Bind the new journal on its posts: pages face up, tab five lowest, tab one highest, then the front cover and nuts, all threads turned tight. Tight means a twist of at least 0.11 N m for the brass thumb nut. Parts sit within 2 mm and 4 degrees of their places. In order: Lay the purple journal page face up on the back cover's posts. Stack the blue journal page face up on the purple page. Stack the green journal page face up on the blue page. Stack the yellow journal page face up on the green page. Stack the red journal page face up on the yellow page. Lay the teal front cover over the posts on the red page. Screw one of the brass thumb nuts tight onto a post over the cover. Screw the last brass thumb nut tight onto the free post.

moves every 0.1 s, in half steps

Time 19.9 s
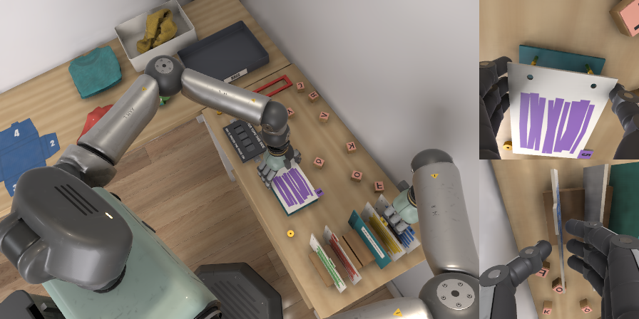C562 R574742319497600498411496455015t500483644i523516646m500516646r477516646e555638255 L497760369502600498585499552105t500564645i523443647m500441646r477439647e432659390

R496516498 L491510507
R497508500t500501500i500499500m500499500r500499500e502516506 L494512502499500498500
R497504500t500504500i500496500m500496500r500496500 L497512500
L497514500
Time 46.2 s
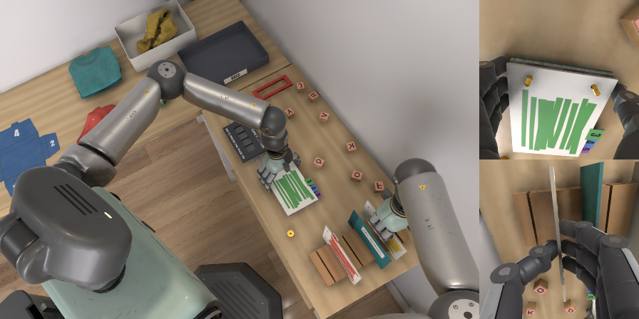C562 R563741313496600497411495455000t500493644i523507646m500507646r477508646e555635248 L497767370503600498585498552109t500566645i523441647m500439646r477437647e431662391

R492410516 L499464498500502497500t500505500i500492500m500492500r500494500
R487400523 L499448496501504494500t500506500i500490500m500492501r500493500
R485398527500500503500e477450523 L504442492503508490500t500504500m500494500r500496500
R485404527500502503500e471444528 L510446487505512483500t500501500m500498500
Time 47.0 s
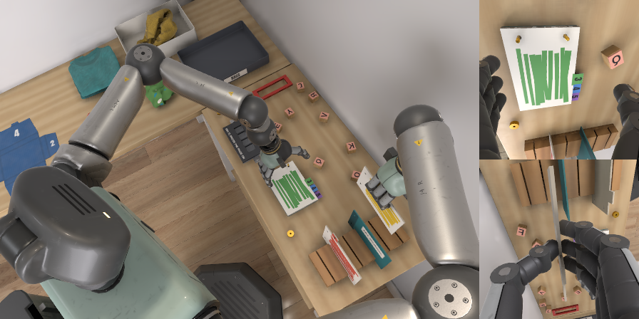C562 R557707323486599497409486461000t500493644i523507646m500508646r477508646e548619254 L501747366523597501590478538123t500571645i523431647m500430647r477431647e421652396

R460512514499522531500e504518515 L519452480506520472500
R460512514498522530500 L517452479506520472500
R460510514498524530500 L518452481506520472500
R460510514501524530500 L519452482505520471500
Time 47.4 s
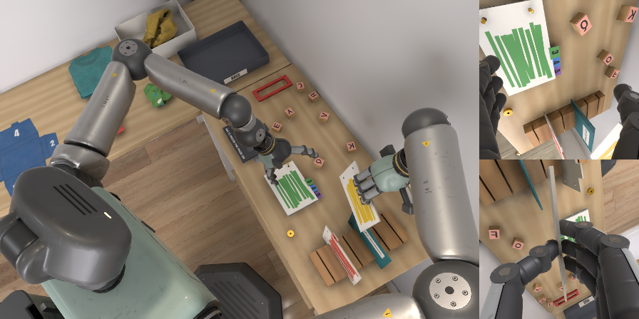C562 R547710327461592501410462480000t500493644i523507646m500508646r477508646e550624256 L507735361546589500587455520124t500572645i523431647m500430647r477431647e413650398

R460512514501522530500 L519454480505520471500
R459512512499522531500 L519456480506520472500e471500508
R459512512499524531500 L521454481506520472500
R460512514498524530500 L519454482506520472500
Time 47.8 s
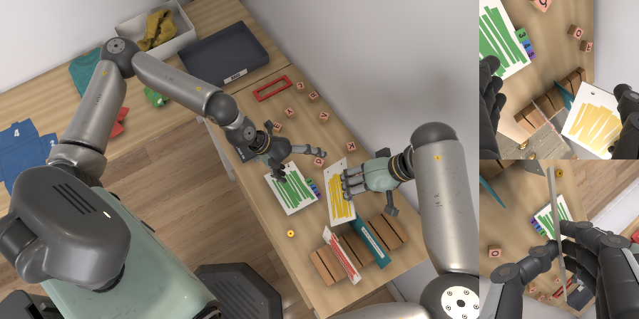C562 R538712331442581509418442496000t500493644i523507646m500508646r477508646e554634253 L512725357563577496577437505124t500572645i523431647m500430647r477431647e406650400

R459512512498522530500 L516456482506520472500
R462510513501520527500t500523487m500486494r500486494 L515458483506518475500
R473506508501516520500 L510470487504514482500
R484502502500510513500 L507480492501508489500
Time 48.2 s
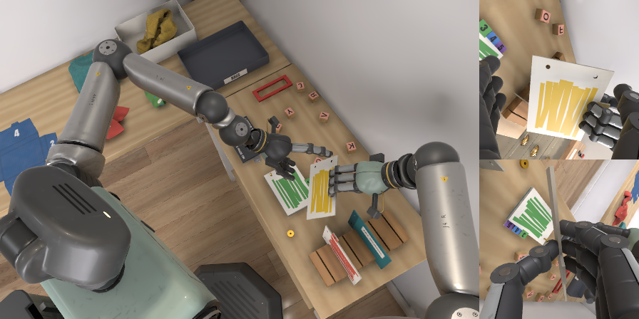C562 R531714334430569517431428508000t500493644i523507646m500507646r477508646e558645248 L516716354575565489565424493124t500572645i523431647m500430647r477431647e400653402

R490500500 L503490495501504494500
R494500499501502502500 L500496497500502497500
hold
hold
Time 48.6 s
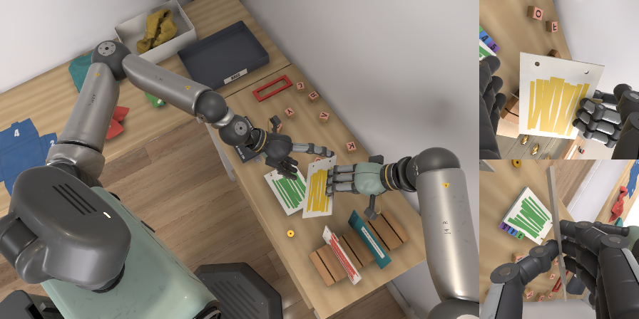C562 R530715334428567519433426509000t500493644i523507646m500507646r477508646e558647247 L517715353577563488563422491124t500572645i523431647m500430647r477431647e399653402

hold
L503502498
L509504495503500500500
L517510492504500502500
L522516493504500502500
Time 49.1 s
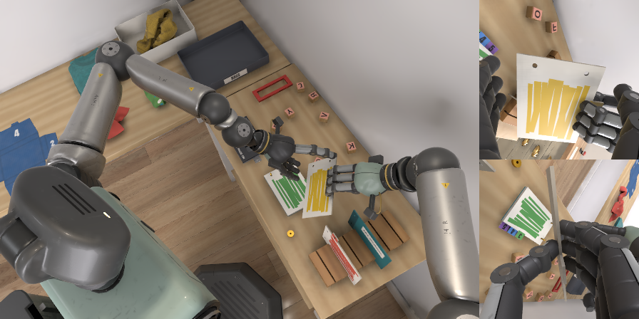C562 R529715334428567519433426509000t500493644i523507646m500507646r477508646e558647247 L518716352576564489563423490124t500572645i523431647m500430647r477431647e402654401

L523518494
L519516495
L512512496
L506506498
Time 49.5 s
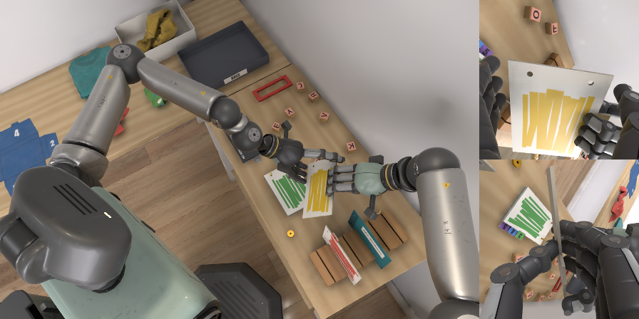C562 R530715334428567519433426509000t500493644i523507646m500507646r477508646e558647247 L524720351576564490563423489124t500572645i523431647m500430647r477431647e407656400

L502502499
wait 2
Lt500498500i500501500m500502500r500501500
Lt500495500i500504500m500505500r500504500
Lm500505500
L499498498t500496500i500504500m500505500r500504500
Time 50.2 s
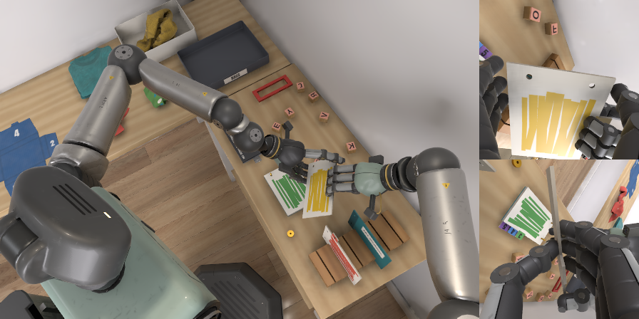C562 R530715334428567519433426509000t500493644i523507646m500507646r477508646e558647247 L524721351576564490563423489112t500566645i523436647m500437647r477436647e408656400

Lt500497500i500503500m500505500r500504500
Li500503500m500505500
Lt500497500i500503500m500505500r500499500
Li500503500m500499500
Lt500502499i500503499m500499500
Li500503499
Lt500502500i500504500r500499500
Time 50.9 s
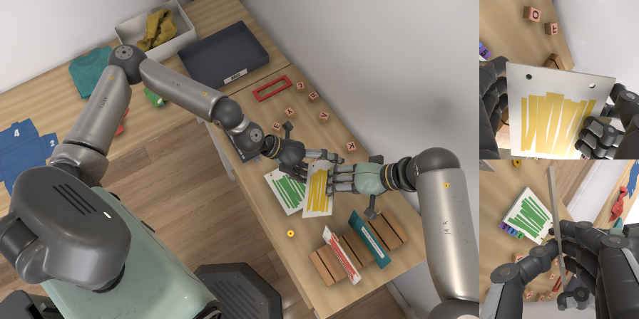C562 R530715334428567519433426509000t500493644i523507646m500507646r477508646e558647247 L525721351576564490563423489110t500566645i523441647m500438646r477435647e408656400

Lt500496501i500501500m500502500r500501500
Lt500490502i500503501m500505501r500504501
Lt500485502i500506501m500507501r500507501
Lt500485501i500507501m500508501
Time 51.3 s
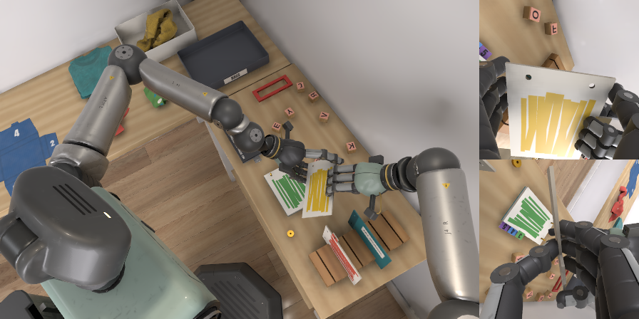C562 R530715334428567519433426509000t500493644i523507646m500507646r477508646e558647247 L525721351576564490563423489105t500562645i523441647m500439646r477437647e408656400

Li500509501m500509501r500506501
Lr500506501
Rt500522487m500486493r500485493
hold
Rt500517491i500489495m500489495r500489495
Rt500506498i500496499m500496499r500496499
Rt500499500i500501500m500501500r500501500
hold
Ri500501500m500501500r500501500
Rt500500499i500501500m500501500
Rt500498500i500503500m500503500r500503500
Rt500492499i500507499m500507499r500507499
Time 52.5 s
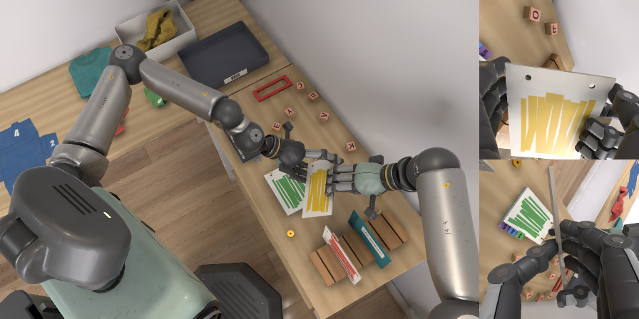C562 R530715334428567519433426509004t500490645i523510647m500511647r477511647e558646247 L525721351576564490563423489105t500562645i523442647m500440646r477437647e408656400

Rt500491500i500506500m500506500r500507500
Rt500493500r500504500
Rt500497500
Rt500499500i500501500
hold
R503492498
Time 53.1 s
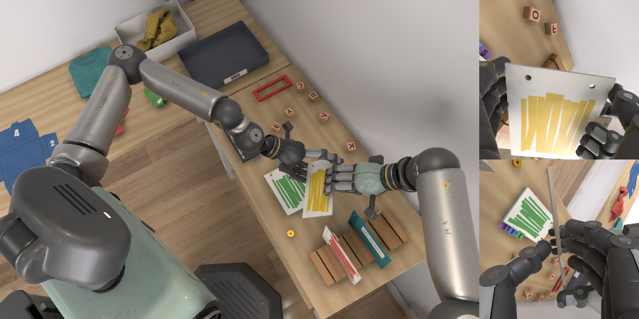C562 R530715334428567519433426509016t500482645i523516647m500516647r477516646e558647247 L525721351576564490563423489105t500562645i523442647m500440646r477437647e408656400

R511484494 L497500500501498502500
R517482486499496496500 L493504501501496504500
R519488480500492490500 L488510504499494508500
R510504471502486483500 L481520508495488517500
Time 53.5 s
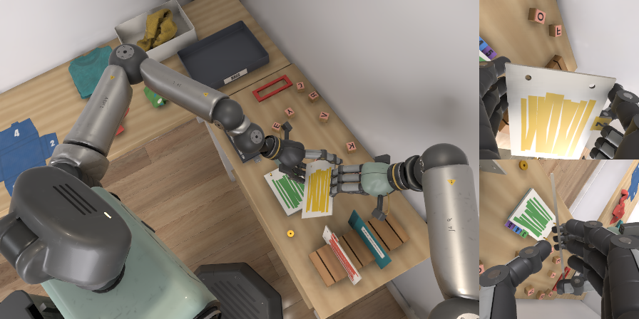C562 R533712332429569518432427508016t500482645i523516647m500516647r477516646e557643247 L524722352575566491565425490105t500562645i523442647m500440646r477437647e409655400

R500520464501482476500 L474528513493482523500
R495528461500480474500 L473532514494478528500e534480488
R492528461500480474500 L471536515494478528500e534484488
R492530461500480472500 L470538516495478529500e536490487
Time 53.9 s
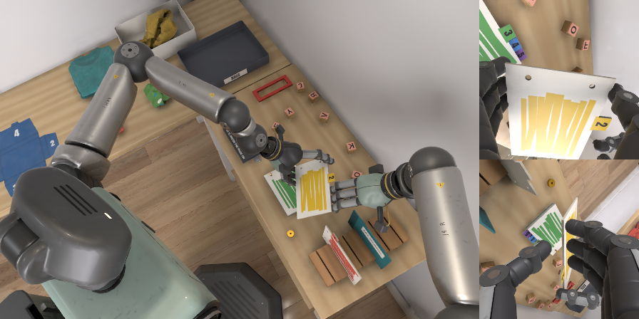C562 R534717324440579509420440497016t500482645i523516647m500516647r477516646e557639244 L518729355562578497578438504105t500562645i523442647m500440646r477437647e415652398

R492530461502478470500 L470536516494478531500e537492486
R493530462500478472500 L470536514492478529500
R493530462500478472500 L470538516492478529500
R495530461500478472500 L470540516494478531500
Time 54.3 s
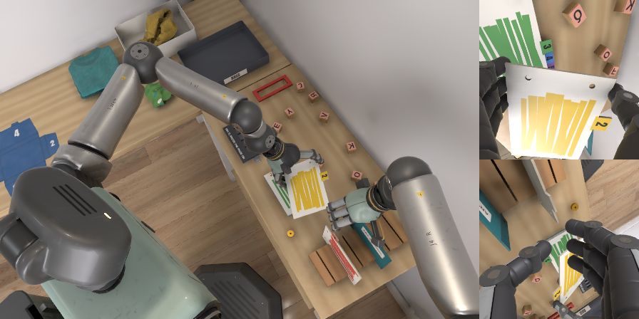C562 R533726315460592501410461480016t500482645i523516647m500516647r477516646e557637241 L511739359541591502589460523105t500562645i523442647m500440646r477437647e422652395

R496526460502480473500 L470538516495478529500
R499524457502480473500 L471538515495478529500
R501524459500480472500 L471538515494478528500
R500522462500480472500 L471538515494478528500
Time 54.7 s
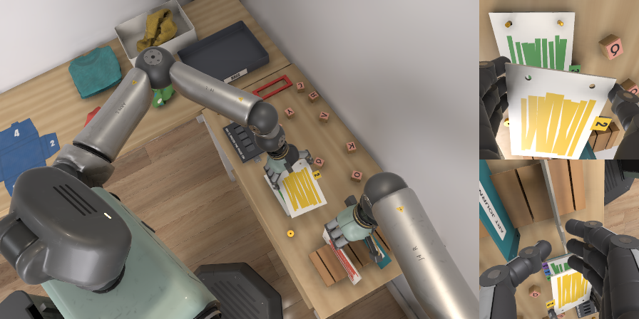C562 R534732305480598498408480466016t500482645i523516647m500516647r477516646e557635237 L505748363519598503590481539105t500562645i523442647m500440646r477437647e429654392

R501520463500480474500 L471540518494480528500
R499514473499486483500 L476538514495484522500
R498508484500492490500 L483536508497488515500e526508485
R498504491501496494500 L491528505499494508500e523494484
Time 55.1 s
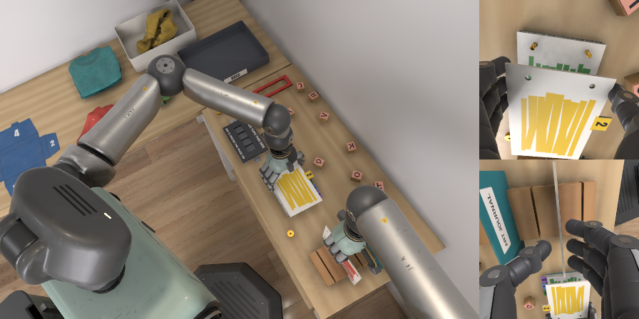C562 R534736299494600497411493455016t500482645i523516647m500516647r477516646e557635236 L500757366502600500586499551105t500562645i523442647m500440646r477437647e435657389

L495514504500498503500e514492492
L497506500
hold
hold
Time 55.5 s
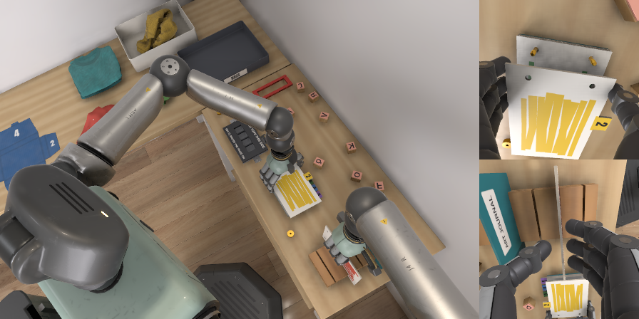C562 R534736299495600497411494455016t500482645i523516647m500516647r477516646e557634236 L499760366500600500586500552105t500562645i523442647m500440646r477437647e436656387

R497498500
L497498500
hold
hold
R496502498 L495498504
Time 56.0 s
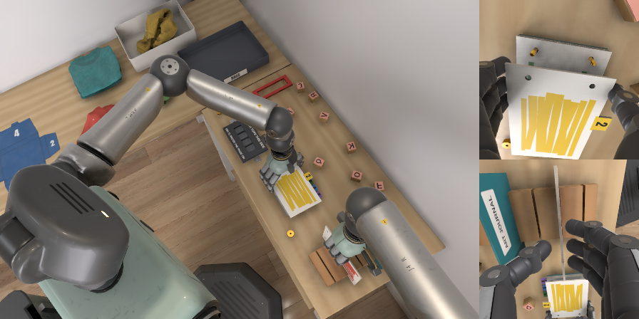C562 R534736299494600497411494455016t500482645i523516647m500516647r477516646e557634236 L499760366500600500586500552105t500562645i523442647m500440646r477437647e436656388

R496508495500500497500 L492500509499500498500
R495516494 L488502514498500497500
R495522494500500497500 L488502517498500497500
R496524495 L488504514498500497500
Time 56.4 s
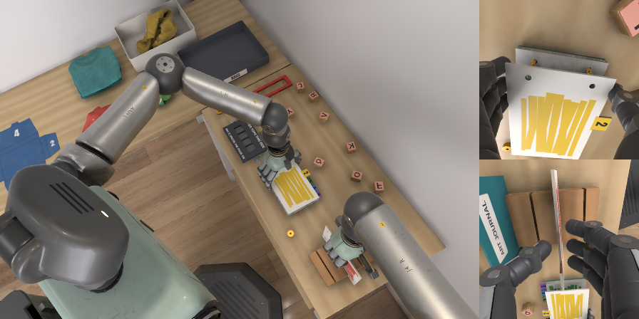C562 R534740298496600497411495455016t500482645i523516647m500516647r477516646e557636236 L498760369502600498585499552105t500562645i523442647m500440646r477437647e433657390

R498524497 L493508508
R497518500 L495510504
R497510500t500501500i500498500m500498500r500499500 L497512500
R497504500t500504500i500495500m500495500r500495500 L497516500
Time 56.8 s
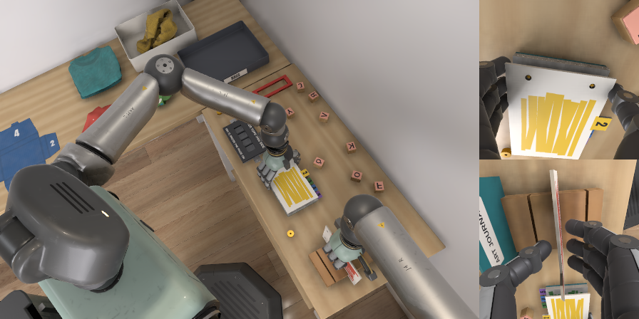C562 R534744298496600497411495455015t500483645i523515647m500515647r477516647e558639237 L497763370503600498586499552105t500562645i523442647m500440646r477437647e432658390

R497502500i500495500m500495500 L497516500
Rt500504500i500495500m500495500r500495500 L497512500
Rt500504500i500495500m500495500r500495500 L497508500
Rt500504500i500495500m500495500r500495500 L497504500
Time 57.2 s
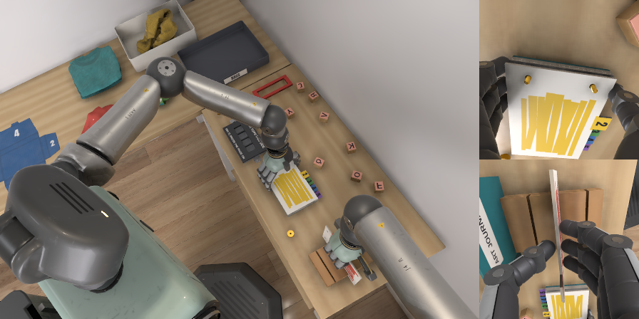C562 R534744298496600497411495455006t500487645i523510647m500510647r477510647e558639237 L497766370503600498585499552105t500562645i523442647m500440646r477437647e432660390

Rt500504500i500495500m500494500r500495500
Rt500504501i500496500r500495500
Rt500501500i500499500m500499500r500499500
Rt500509495i500495497m500495497r500495497 Lt500489502i500505501m500506501r500504501
R497498500t500518490i500490495m500490495r500491495 Lt500496500i500502500m500502500r500501500
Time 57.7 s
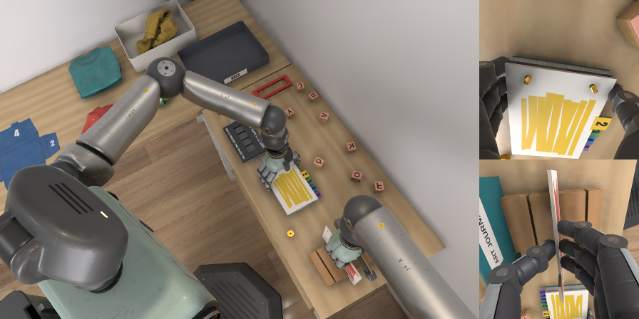C562 R534744298496600497411495455000t500490645i523506647m500506647r477506647e558639237 L497766370503600498585499552105t500563645i523442647m500440646r477437647e432660390

R496496498t500524485i500486492m500486492r500487493 Lt500501500i500499500m500499500r500499500
R496488498t500523486i500487493m500487493
R494478499t500523487i500486494m500486494 Lt500501500i500499500m500499500r500499500
R494458502 L497492500r500499500
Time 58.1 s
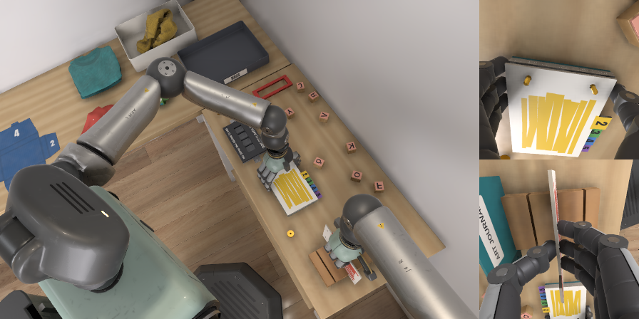C562 R533741297496600497411495455000t500491644i523506646m500506646r477506646e558638237 L497766370503600498585499552109t500565644i523440646m500438646r477436647e432660390

R494438505 L497482500t500502500i500497500m500497500r500497500
R493422513 L499464498500500497500t500506500i500492500m500493500r500493500
R489412519e487450506 L500450497501502494500t500507500i500491500m500493500r500493500
R487404526500500500500e477428513 L505444491504508489500r500496500
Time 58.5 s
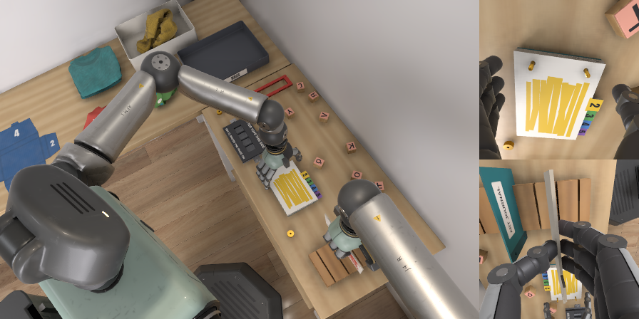C562 R532724301496600498411496455000t500491644i523506647m500506647r477506646e555630236 L498758370506600499586496551122t500570644i523432646m500431646r477428647e430656391

R487406528e473428514 L510444487505514483500t500502501r500500499
R490418529501502504500e471436515 L513448484504518476500r500502500
R491436527500506510500e477454513 L516452482505520473500r500502500
R495464529498514517500 L518452478506520472500
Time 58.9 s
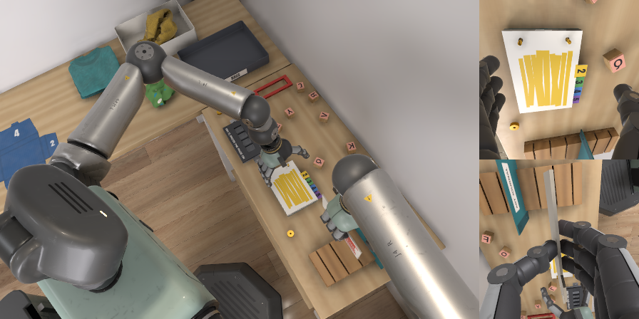C562 R530707307491600498410491458000t500491644i523506647m500506647r477506646e550616237 L502746366523597501590478538124t500572645i523431646m500430646r477430647e424650395

R499492531499518524500 L519454480506520472500
R500506533498520527500 L519454480506520472500
R500510533500520528500 L519452480506520472500
R498510532500522528500 L517452479505520471500
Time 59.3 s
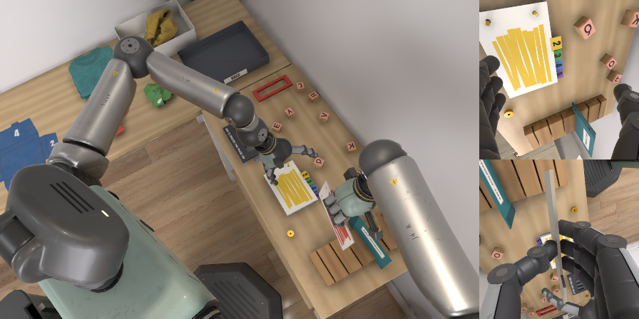C562 R530709315471596499408472472000t500491644i523506647m500506647r477506646e551620241 L507736362544590500588458522124t500572645i523431646m500430646r477430647e416648397

R498510532500522528500 L517452479505520471500
R499510531498520527500 L518454481506520472500
R499510531498522527500 L518454481506520472500
R499510531500522528500 L519454480506520472500
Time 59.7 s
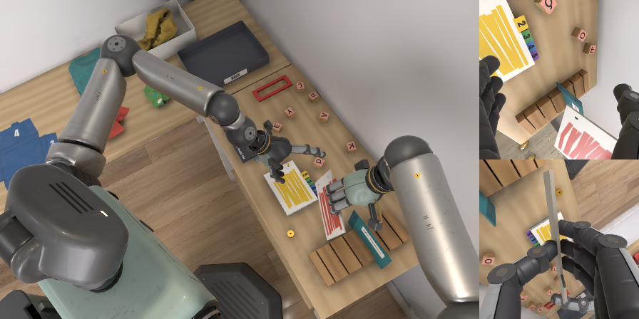C562 R530711322451587504413452488000t500491644i523506647m500506647r477506646e554627245 L511726357561579496579439507124t500572645i523431646m500430646r477430647e408648400

R498510532501522527500 L519456480506520472500e468506508
R498510530501522527500 L518456481506520472500
R498510530500520528500 L516458485505518473500
R498510530498520527500 L510470487502514480500
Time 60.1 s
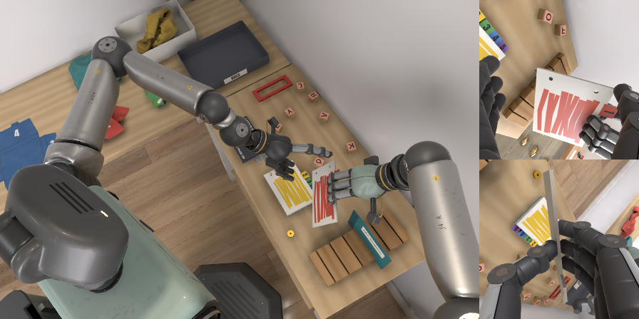C562 R530713329437577511423437500000t500491644i523506647m500506647r477506646e556636246 L515717354574567491567426495124t500572645i523431646m500430646r477430647e401650401

R497510528499520524500 L507482492501508489500
R498506520501514517500t500522488i500486493m500486493r500488495 L502490496501504494500
R497502510501508512500 L500494497500502497500
R498500504
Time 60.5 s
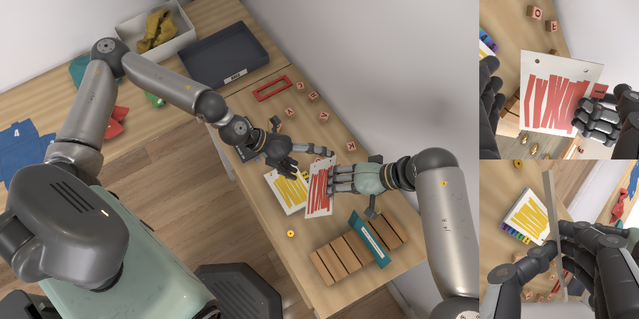C562 R529715334428567518433426509000t500491644i523505647m500506647r477506646e558643247 L517715353577563488562422491124t500572645i523431646m500430646r477430647e399651402

R498500501501502502500
R497498500500502500500
hold
R497498500
hold
L499500498
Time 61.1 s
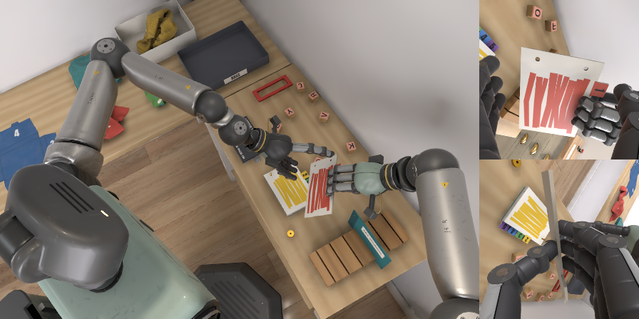C562 R529715334428567519433426509000t500491644i523505647m500506647r477506646e558643247 L517715353577563488562422492124t500572645i523431646m500430646r477430647e399651402

L503504498502500499500
L509508498503500498500
L518514496502500496500
L525518496503500495500
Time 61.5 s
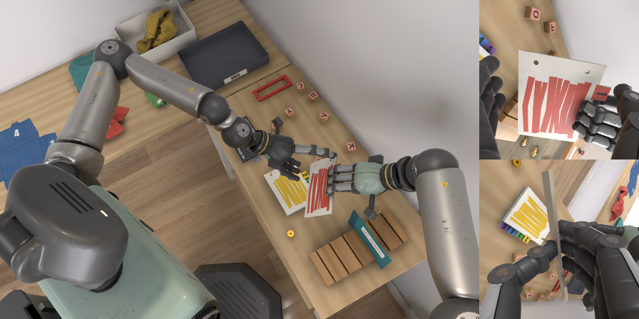C562 R529715334428567519433426509000t500491644i523505647m500506647r477506646e558643247 L519717352578562489561421491124t500572645i523431646m500430646r477430647e401653402

L525520496
L523516497
L516512498500500497500
L508506497
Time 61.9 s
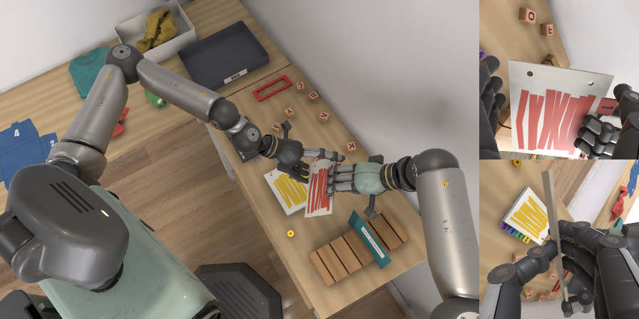C562 R530715334428567519433426509000t500491644i523505647m500506647r477506646e558643247 L525721352579560489560420490124t500572645i523431646m500430646r477430647e406656401

L502500499
L499498498
hold
Lt500499500i500502501m500503501r500502500
Lt500495500i500506501m500506501r500505500
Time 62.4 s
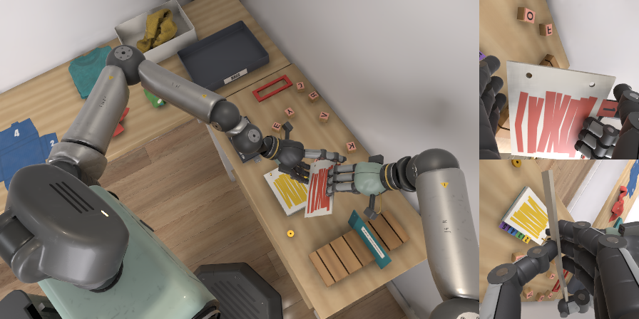C562 R530715334428567519433426509000t500491644i523505647m500506647r477506646e558643247 L525721352579560489559420490122t500571645i523431647m500432646r477432647e407657401

Li500505500
Li500504500m500505500r500504500
Rt500521488m500485492r500487494 Lt500497500i500504500m500504500r500504500
L500500500i500504500m500504500r500504500
Lt500497500i500504500m500504500r500499500
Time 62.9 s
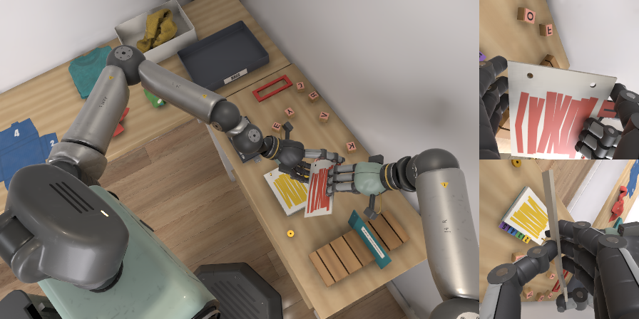C562 R529715334428567519433426509000t500491644i523505647m500505647r477506646e558643247 L525721352579560489559420490109t500566645i523439647m500439647r477437647e407657401

L497498500t500497500i500504500m500504500r500499500
Lt500502500i500504500m500499500
Li500504500
Lt500499500i500499500m500501500
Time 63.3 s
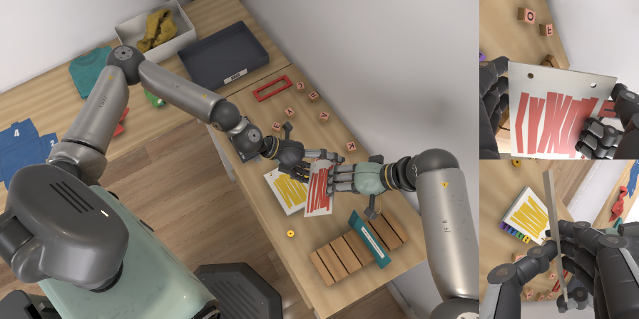C562 R529715334428567519433426509000t500491644i523505647m500505647r477506646e558643247 L525721352579560489559420490111t500567645i523442647m500439647r477436647e406657401

L499498498t500492501i500502501m500504501r500503501
Lt500486502i500505501m500507501r500506501
Lt500485502i500508501m500508501r500508501
Lm500509501r500507501
Lt500486501i500508500m500509501r500507501
hold
Li500508501
hold
Rt500516492i500489495m500489494r500490495
Rt500506498i500496499m500496499r500497499
Rt500499500i500501500m500501500r500501500
hold
Rt500499499i500501499
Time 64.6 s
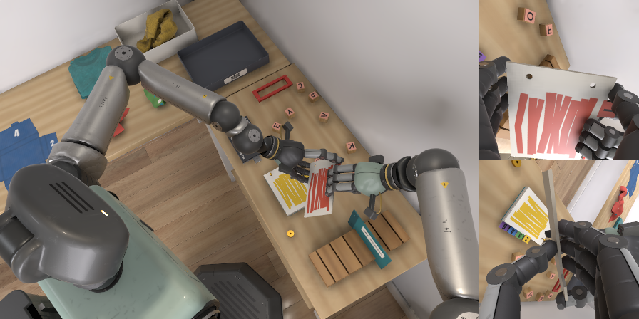C562 R530715334428567519433426509001t500489644i523507647m500507647r477508647e558643247 L525721352579560489559420490105t500563645i523442647m500440647r477438647e407657401

Rm500501499r500501499
Rt500497500i500503500m500503500r500503500
Rt500492500i500508500m500509499r500509499
Rt500491501i500508500m500508500r500508500
Rt500494501r500505500
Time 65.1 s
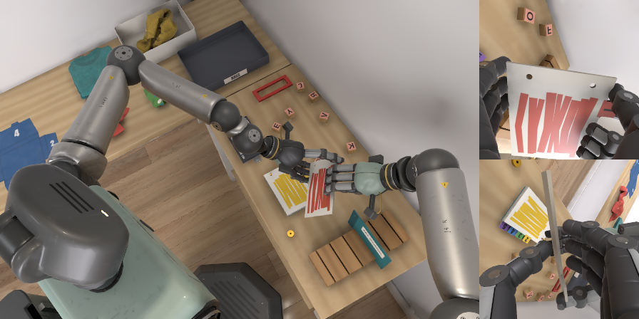C562 R529715334428567519433426509015t500482644i523514646m500515646r477515646e558643247 L525721352579560489559420490105t500563645i523442647m500440647r477438647e407657401

Rt500498500
R505492496t500501500
R512486493 L497498500501500502500
R521484488499496496500 L493502501499498506500
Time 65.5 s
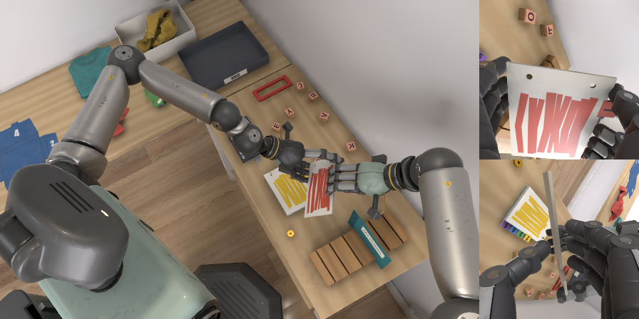C562 R532713333428567519433426509016t500482644i523516647m500516647r477516646e558642247 L525721352579561490560421489105t500563645i523442647m500440647r477438647e407657400

R528488483500492490500 L490508503498494507500
R524502479501486482500 L483518508497488515500
R517518474501482476500 L476526509495484522500
R516528472502480473500 L473528511494482525500
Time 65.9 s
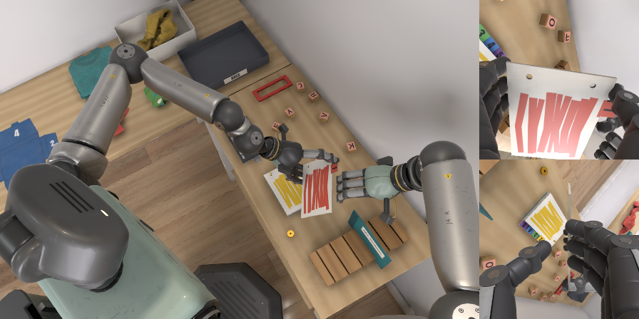C562 R537714329435575513424435502016t500482644i523516647m500516647r477516646e556636248 L522725354573569494568427497105t500563645i523442647m500440647r477438647e409655400

R518532471500478472500 L472532512494480528500
R516530472500478472500 L471532512494480528500
R516530472500480472500 L473532514494480528500
R515530470500480472500 L473532514495480529500
